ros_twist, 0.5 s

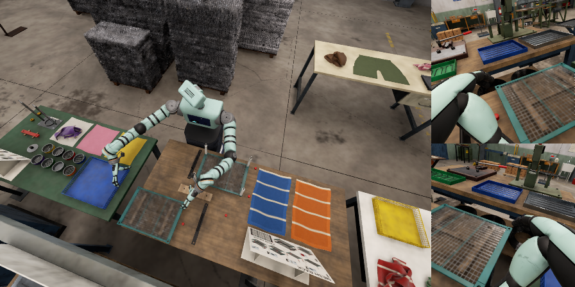R 723 -320 997, 1 57 -82, 100 -3 0, 81, tips 13 -31 89, 18 110 90, 3 110 91. L 736 111 1009, -2 -58 -82, -100 3 0, 81, tips 13 31 89, 18 -110 89, 3 -110 91. Base. Camera 983 350 2125, -52 -12 -85, -27 96 2

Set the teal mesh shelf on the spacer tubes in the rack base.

right_twist: {linear: {x: 0.006, y: 0.000, z: -0.119}, angular: {x: 0.00, y: 0.01, z: 0.00}}
right_gripper: {position: 0.081}
right_thumb: {thumb_x: 0.000, thumb_y: 0.000, thumb_z: 0.000}
right_index: {index_x: 0.000, index_y: 0.000, index_z: 0.000}
right_middle: {middle_x: 0.000, middle_y: 0.000, middle_z: 0.000}
left_twist: {linear: {x: 0.006, y: 0.000, z: -0.120}, angular: {x: 0.00, y: 0.01, z: 0.00}}
left_gripper: {position: 0.081}
left_thumb: {thumb_x: 0.000, thumb_y: 0.000, thumb_z: 0.000}
left_index: {index_x: 0.000, index_y: 0.000, index_z: 0.000}
left_middle: {middle_x: 0.000, middle_y: 0.000, middle_z: 0.000}
cmd_vel: {linear: {x: 0.000, y: 0.000}, angular: {z: 0.000}}
